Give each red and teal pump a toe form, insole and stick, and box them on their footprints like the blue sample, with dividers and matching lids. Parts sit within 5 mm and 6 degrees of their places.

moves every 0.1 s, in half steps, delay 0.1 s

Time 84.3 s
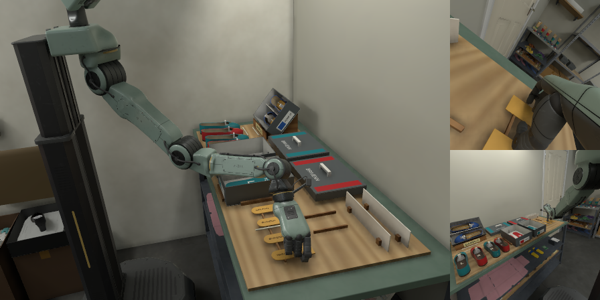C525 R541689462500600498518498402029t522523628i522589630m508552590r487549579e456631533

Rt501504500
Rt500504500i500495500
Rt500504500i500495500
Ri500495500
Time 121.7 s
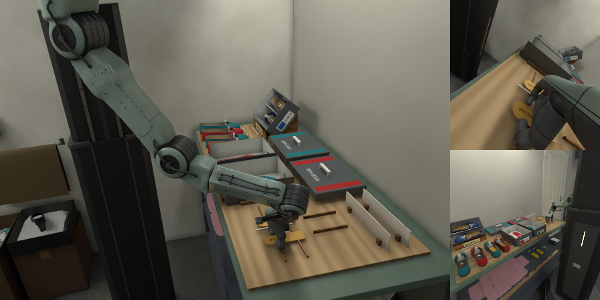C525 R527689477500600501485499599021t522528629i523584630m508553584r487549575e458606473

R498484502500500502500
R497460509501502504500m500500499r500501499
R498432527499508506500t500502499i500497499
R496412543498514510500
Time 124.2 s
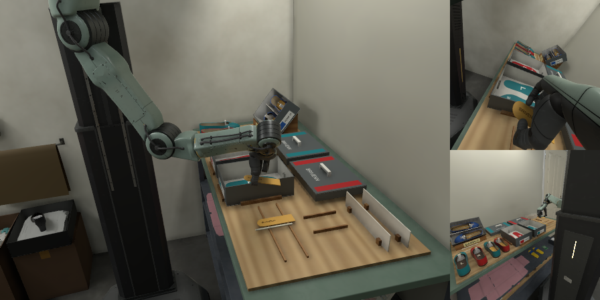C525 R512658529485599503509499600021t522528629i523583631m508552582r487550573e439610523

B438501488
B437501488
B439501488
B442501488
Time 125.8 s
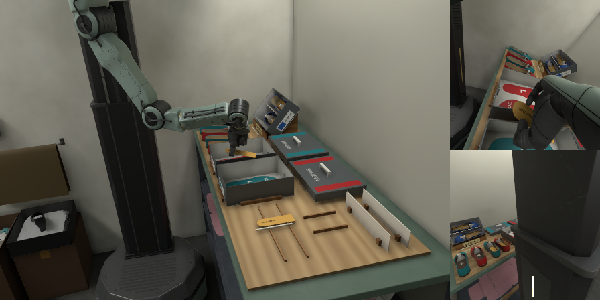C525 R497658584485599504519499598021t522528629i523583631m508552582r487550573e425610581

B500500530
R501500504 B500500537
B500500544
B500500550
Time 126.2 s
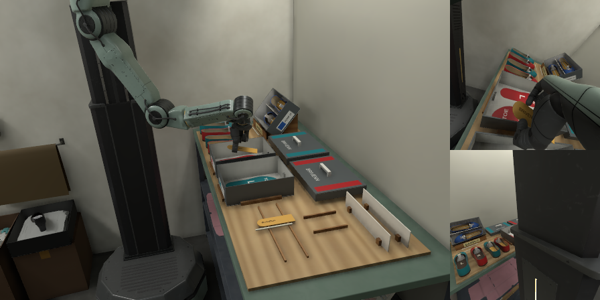C525 R500658597485599502509499600021t522528629i523583631m508552582r487550573e430610588

B500500555
B500500559
B500500563
B500500565
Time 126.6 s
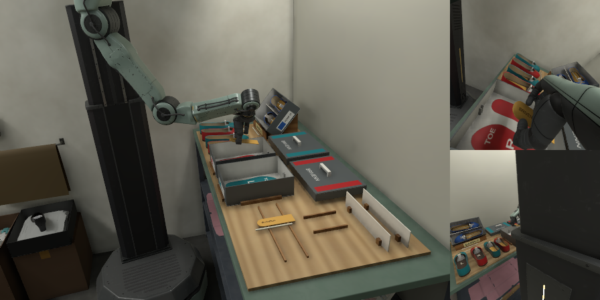C525 R502658616485599500494499600021t522528629i523583631m508552582r487550573e433610595

B500500565
B500500564
B500500563
B500500560
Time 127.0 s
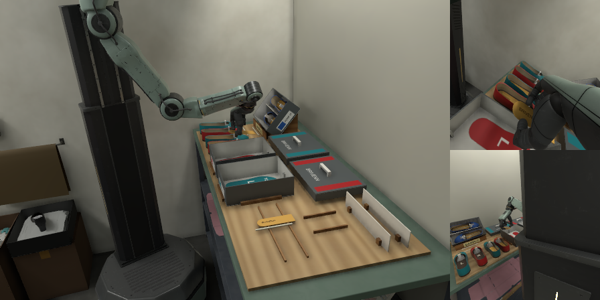C525 R500658644485599496472499596021t522528629i523583631m508552582r487550573e438610611

B500500556
B500500551
B500500545
B500500538
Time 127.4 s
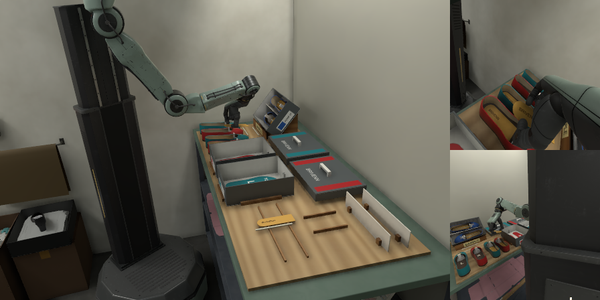C525 R494658665486599494456499590021t522528629i523583631m508552582r487550573e438610621

B500500530
B500500522
B500500513
R502500498 B500500505
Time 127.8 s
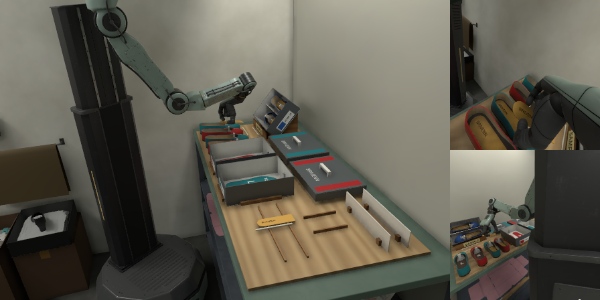C525 R490658675486599493449499586021t522528629i523583631m508552582r487550573e438610625

hold
R500498498
hold
hold
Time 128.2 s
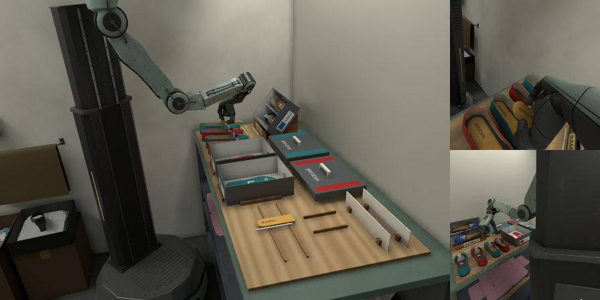C525 R490658675486599493448499586021t522528629i523583631m508552582r487550573e438610625

R498500502
R491498509498504502500
R483496521497510507500
R468496541494516513500
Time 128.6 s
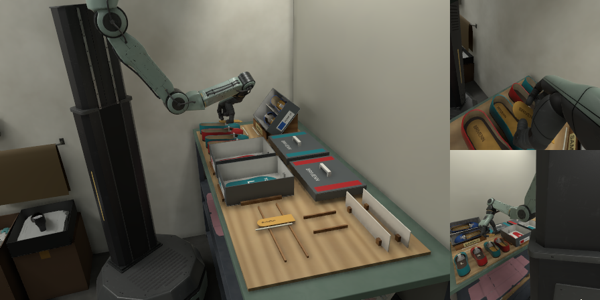C525 R489657677485599492451499587021t522528629i523583631m508552582r487550573e438611626

R455496560491522518500
R444500573489528522500
R439508578491530524500
R446520569495528521500
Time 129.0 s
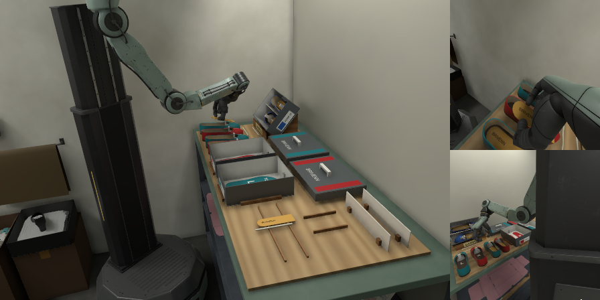C525 R476657692467594489470500595021t522528629i523583631m508552582r487550573e433612630

R458532553496524517500
R473536533498516512500
R486532516501508506500
R495518507
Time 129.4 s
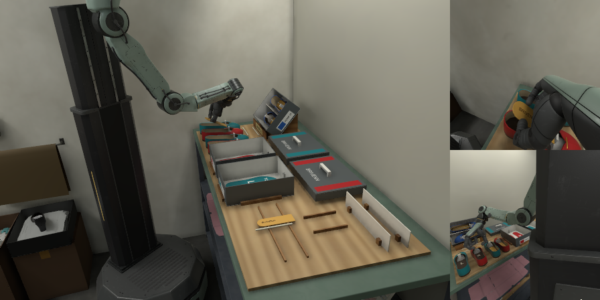C525 R469664701457590492482500598021t522528629i523583631m508552582r487550573e430613632

hold
hold
R500500498500500500500
R500502500
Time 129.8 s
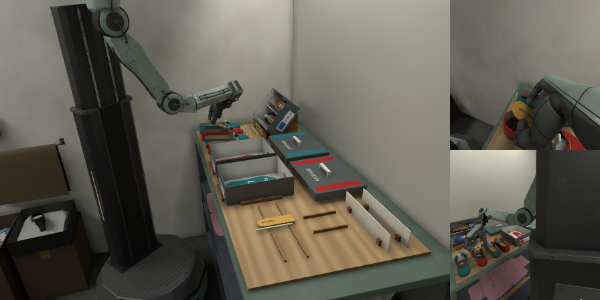C525 R468665701457590493482500598021t522528629i523583631m508552582r487550573e430613632

R502508502499502496500
R502518502501504494500
R500532500501504496500
R498540500
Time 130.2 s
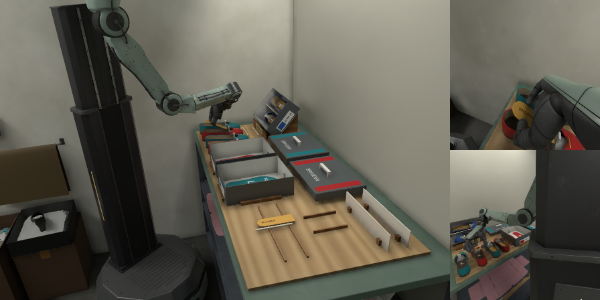C525 R469669701459591494484500599021t522528629i523583631m508552582r487550573e429614631

R498540500
R500534500
R502524500
R500516500
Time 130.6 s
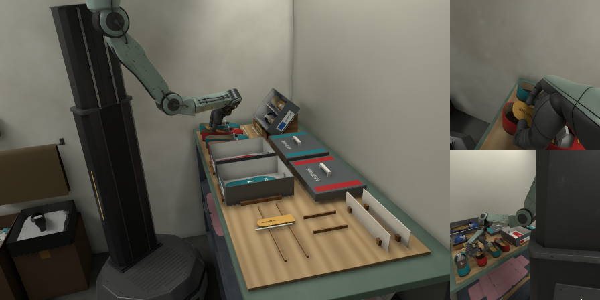C525 R469676701459591493484500599021t522528629i523583631m508552582r487550573e429613631

R500508500
R500502500
hold
hold
Rt500501500i500498500
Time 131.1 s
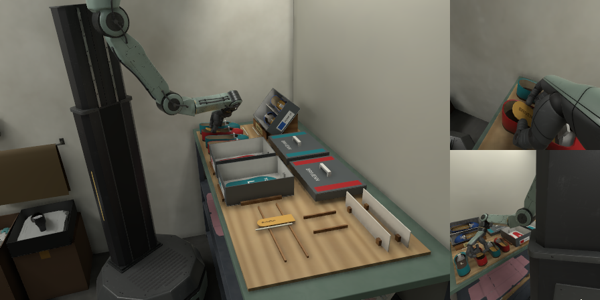C525 R469678701459591494484500599021t522528629i523583631m508552582r487550573e430613632

Rt499500500i500499500
Rt500499500i500501500
hold
Rt500498500i500502500
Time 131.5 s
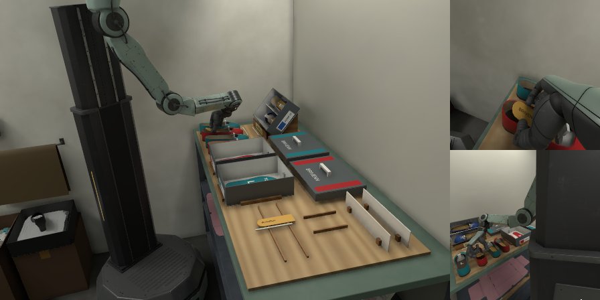C525 R469678701459591494484500599022t522527629i523584631m508552582r487550573e429613632

Rt500498500i500502500
Rt500497500i500503500
hold
R500490500
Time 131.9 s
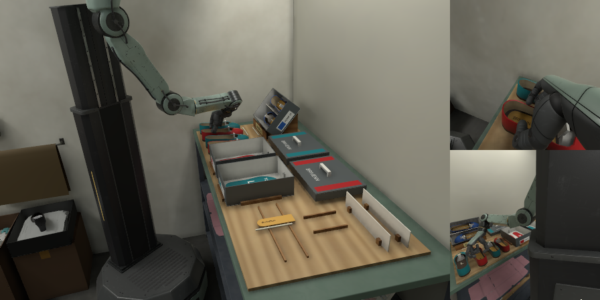C525 R469678701459591494484500599026t522525629i522587631m508552582r487550573e429613632

R500476500
R500464500t500501500m500500503r500499503
R498462498m500500505r500499504
R498470498m500500505r500499504
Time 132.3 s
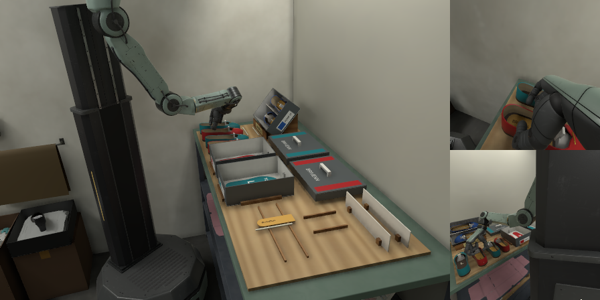C525 R469672702460591494484500599027t522525629i522587631m508552584r487549575e429613631

Rm500500504r500500503
hold
hold
Rr500500501
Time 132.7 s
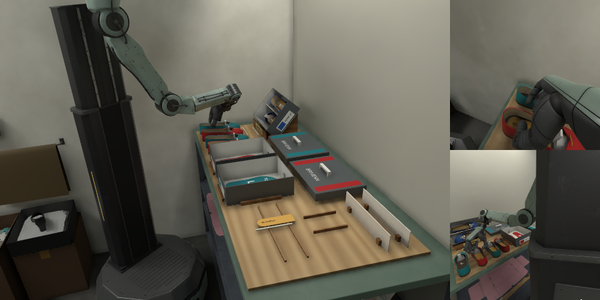C525 R469669701459591494484500599026t522525629i522587631m508552589r487549579e428614631

R500498500t505502501i499504502m500500501
Rt531519503i499524508m499499518r500499508
R500500500t553542495i502548506m497534554r498510540
Rt552563478i509567489m497597551r494559562
Rt524570462i509552481m499620513r492612534
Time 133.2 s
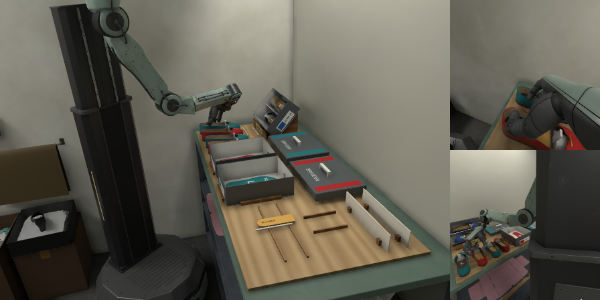C525 R469669701459591494484500599023t555544633i521615640m507555617r486547595e428614631

Rt493559463i509526485m501586481r493609492
Rt483535477i506510491r496563472
Rt488513491i504503497m500506495
Rt494497507i502493507m500472517r501492506
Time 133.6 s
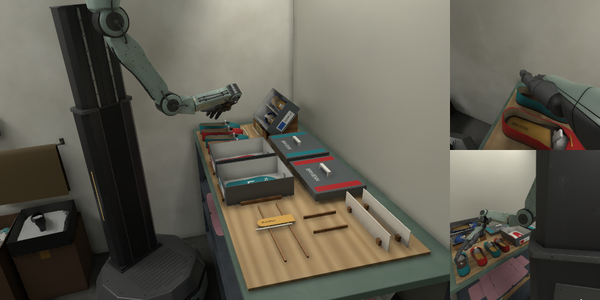C525 R469669701459591494484500599032t575621589i533667621m506676630r477669622e428614631

Rt493486517i503483515m500405514r504435527
Rt485478521i502470521m501379466r508385498
Rt476479516i502477515m501414433r508395446
Rt479487508m501470444r503445433
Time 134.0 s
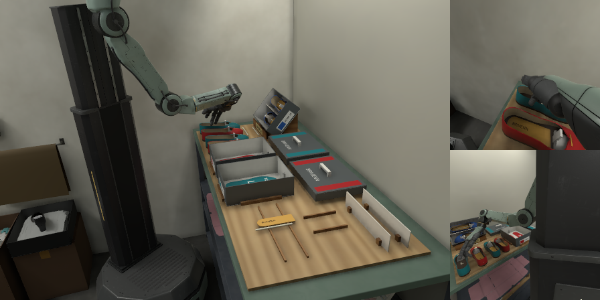C525 R469669701459591494484500599000t563610606i537650635m506577639r484599643e428614631

Rt488492504i500492504
Rt496496501m500500492r501500488
Rt500497500m500501494r500501493
R501498492500502500500t500497499m500501495
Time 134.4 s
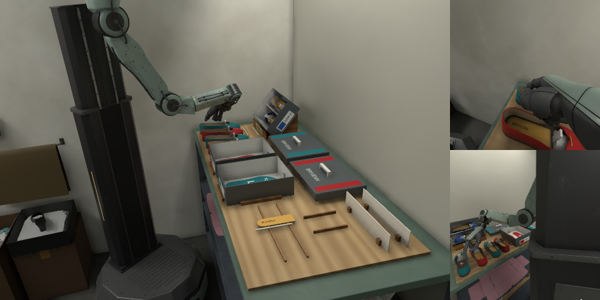C525 R469669701459591494484500599000t542595614i537633645m507547581r487544576e428614631

R505492479500508498500
R509488456499514496500t499499500
R514484431501522494500
R516484408501530492500
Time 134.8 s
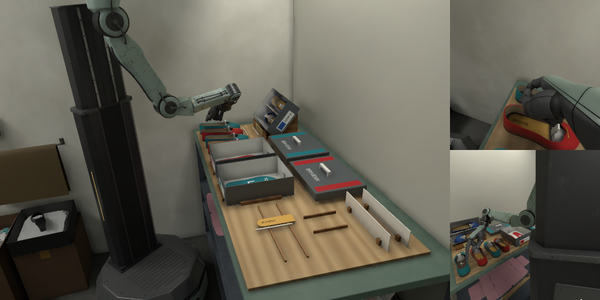C525 R470667695461592497492500600000t541593613i537632645m507548577r487545571e423617624

R520486394499536492500
R521490389499538492500
R523492387499538492500
R523492387497538490500
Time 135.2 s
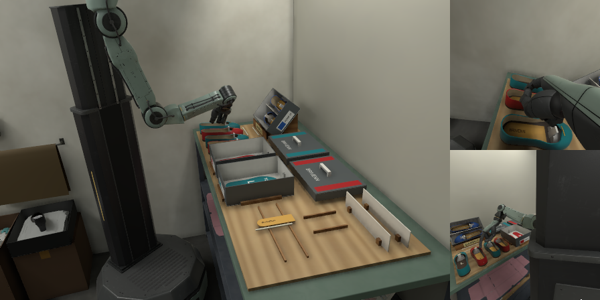C525 R475664672468594508519499598000t541593613i537632645m507548577r487545571e409623612

R523492387495538491500
R523492387495538493500
R523492387493540493500
R523492389493540493500
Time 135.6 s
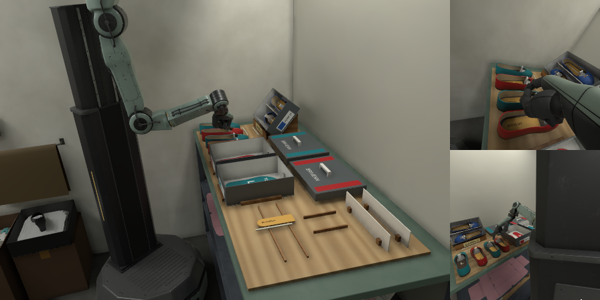C525 R480663651476596514544498590000t541593613i537632645m507548577r487545571e400624608

R523492389493538491500
R523494389491538493500
R523496389491538493500
R525496389491538493500
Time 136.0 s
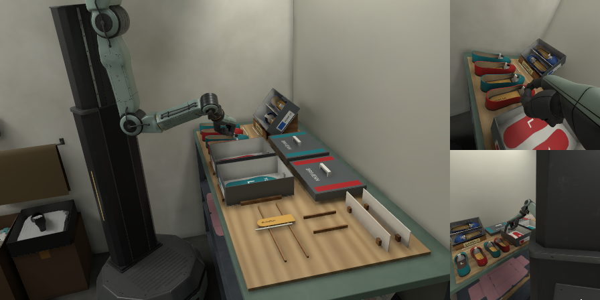C525 R486661623487598515571499570000t541593613i537632645m507548577r487545571e393625606

R525498387489538496500
R525500389489540496500
R525500389489540496500
R525500389487538496500
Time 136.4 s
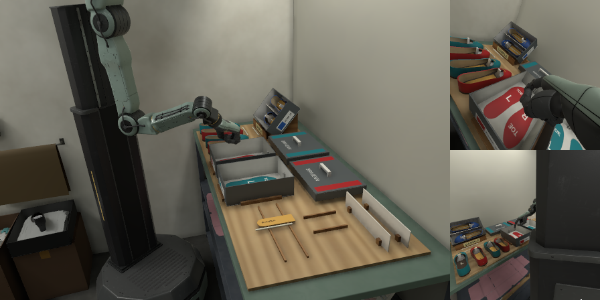C525 R491660599495599513589499546000t541593613i537632645m507548577r487545571e393625605

R525498389487538496500
R525498389488540498500
R525500389488540498500
R527500389488540498500
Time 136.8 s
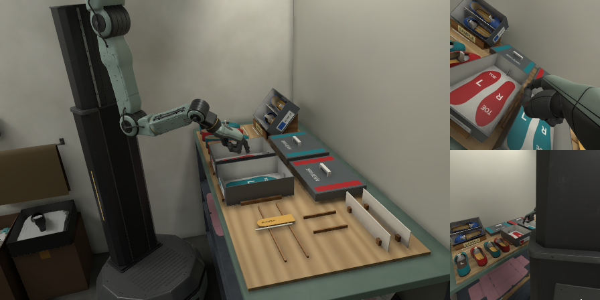C525 R496660578499600507597500522000t541593613i537632645m507548577r487545571e396624603

R527498389488540500500
R527500389488538500500
R527502389488538500500
R528512391488540502500
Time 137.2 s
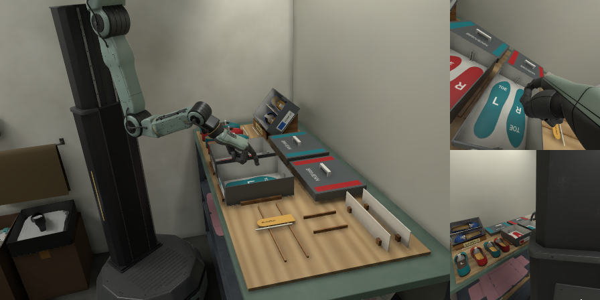C525 R502660550500600499599500489000t541593613i537632645m507548577r487545571e404623596

R528530394488538502500
R527546397490536502500
R525556399490536503500
R524560407488534504500
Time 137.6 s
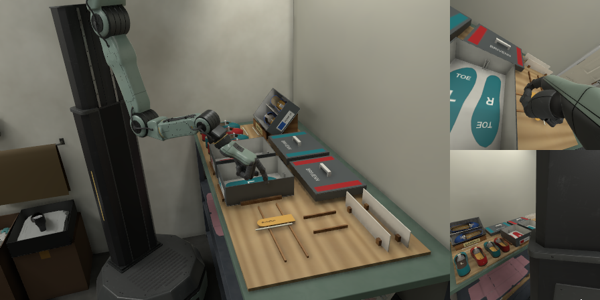C525 R507666530497600494594500465000t541593613i537632645m507548577r487545571e410621591

R522562420490530502500
R517556439492522501500
R510544462494512501500
R507528481496506501500
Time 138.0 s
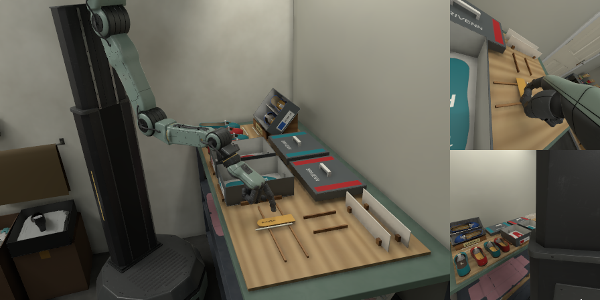C525 R511679512493599490584501445000t541593613i537632645m507548577r487545571e419617583

hold
hold
hold
hold
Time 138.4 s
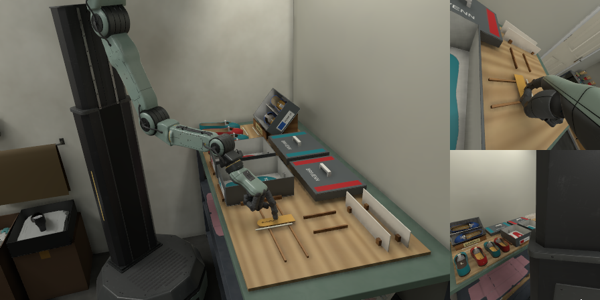C525 R511682510492599489582500443000t541593613i537632645m507548577r487545571e421616582

R502506500498500500500
R502510502496500499500
R502508502
hold
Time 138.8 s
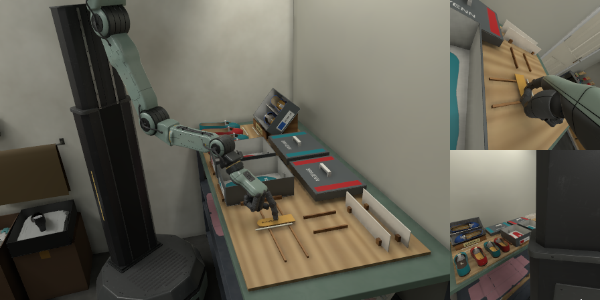C525 R512684510493599487582499443000t541593613i537632645m507548577r487545571e421617583

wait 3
R500502500
Ri500499500
hold
hold
R500502500
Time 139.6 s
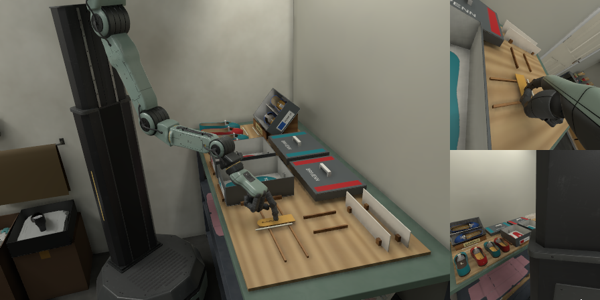C525 R512684510493599486582498443000t541593613i537632645m507548577r487545571e421617583

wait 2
R498502510
R495502521i500499501
R494502527
R494502529
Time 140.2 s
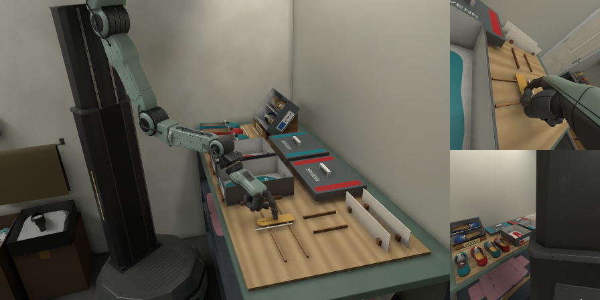C525 R511684512493599486582498443000t541593613i537632645m507548577r487545571e419618585

R494502529
R494502529
R494502527
R495500523
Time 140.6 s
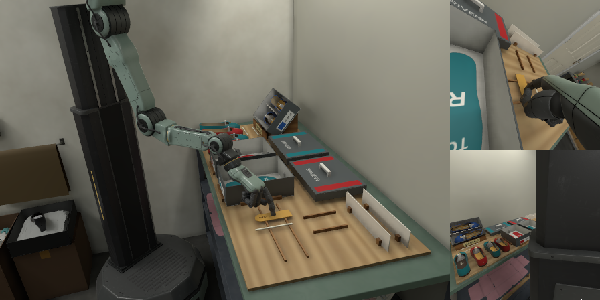C525 R510684519493599486582498443000t541593613i537633645m507548577r487545571e415620589

R498490514i500498501
R499482506
R500484500i500499500
Ri500501499
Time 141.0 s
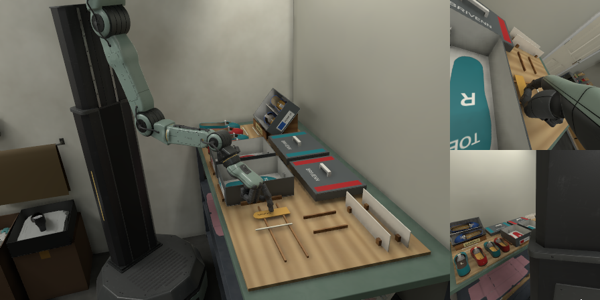C525 R509682521493599486582498443000t541593613i537631646m507548577r487545571e414620590

hold
R502500500
R500498502
R499482506500498500500
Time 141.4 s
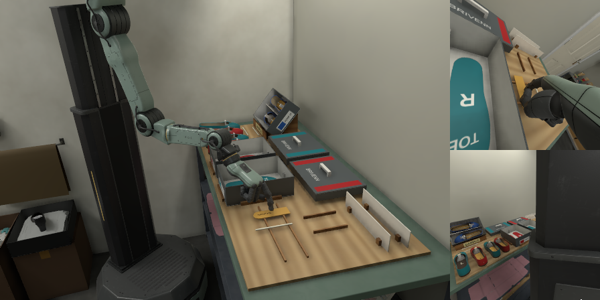C525 R509682521493599487582498443000t541593613i537632645m507548577r487545571e415620590

R496464513500494500500
R489440534500486500500
R482424557502478500500
R476424581502470502500
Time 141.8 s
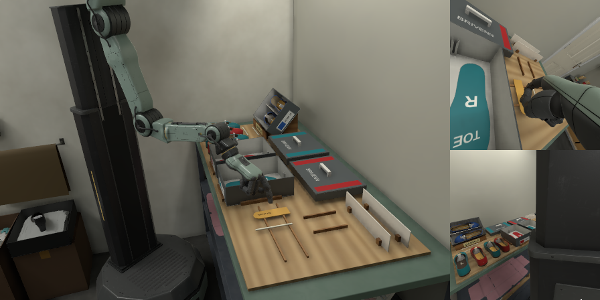C525 R509674525494599486585498448000t541593613i537632645m507548577r487545571e412621592

R470436596502464502500
R468456598504464499500
R472474591504466501500
R478488570502474502500
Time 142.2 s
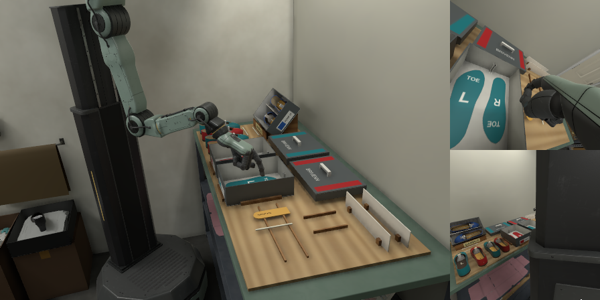C525 R502659547498599486596498473000t541593613i537632645m507548577r487545571e400624601

R487496545502482502500
R495500521
hold
hold
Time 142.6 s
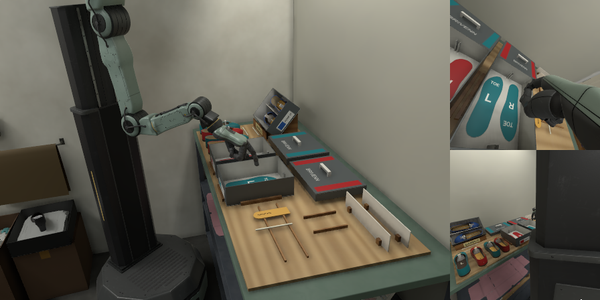C525 R500658555499599486599499484000t541593613i537632645m507548577r487545571e397624603

hold
hold
Rt500492509i498499501m500501501
Rt497467528i492497502m500501504r500501501
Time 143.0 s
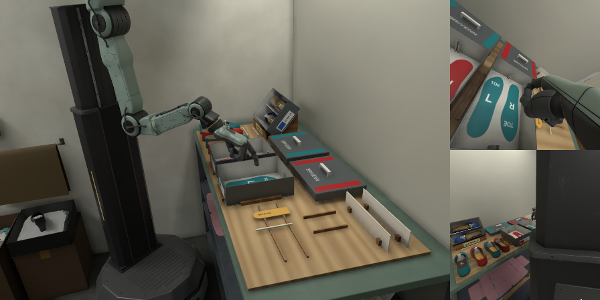C525 R500658555499599487599499484000t541593614i537632645m507548577r487545571e397624603

Rt489434536i489495503m501501506r500502504
Rt481411523i487494502m501503510r500503507
Rt483432507r500503507
Rt489459496i495498500m500503505
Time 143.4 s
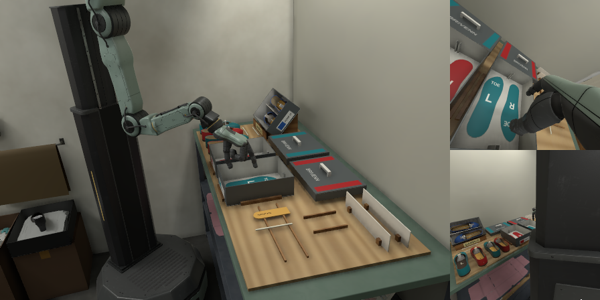C525 R500658555499599487599499484056t527513652i523626648m508550586r487547577e397624603

hold
hold
hold
Rt499508501i499489502
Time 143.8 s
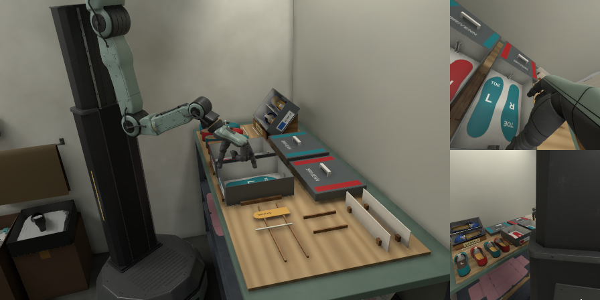C525 R500658555499599487599499484082t520487647i520625648m508552589r486549580e397624603

Rt500512501i500486502
R500498500t500513501i500485502
Rt500511500i500489500
Rt500510500i500490498
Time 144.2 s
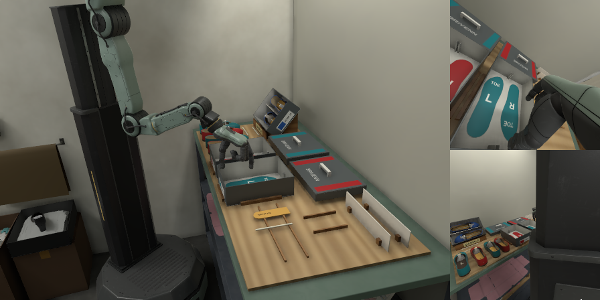C525 R500658555499599487599499484058t520502649i520607650m508552589r486549580e397624603

Rt500509498i500490492
Rt500510492i501490487
Rt501511485i502491484 B500500499
Rt502510483i501496492 B500500494
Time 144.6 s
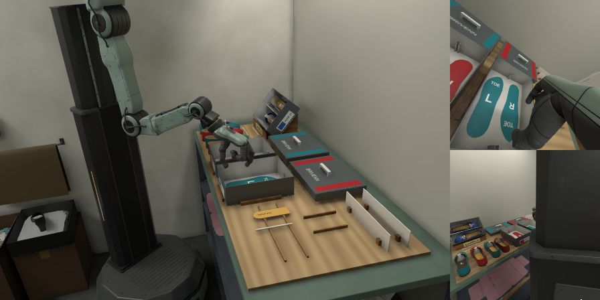C525 R500658555499599487599499484039t520515643i520594639m508552589r486549580e397624603

Rt501505490i501497495 B500500486
Rt501504495i500500501 B500500476
R498500498t500504498i500499501m500500498r500500497 B500500468
Rt500500498i500499498m500500501r500499500 B500500461
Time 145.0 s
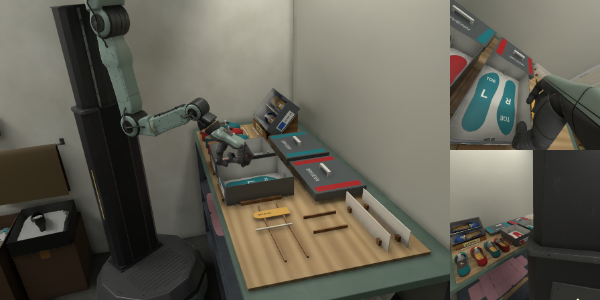C525 R495658547498599487597499477028t522524629i521590633m508553589r486549579e396624601

Rt499499502i500498498m500500499r500500499 B500500454
Rm500500497r500500498 B500500448
Rt500499500i500501500m500500501r500500501 B500500443
Rt501501499i500499500m500500501r500500501 B500500440
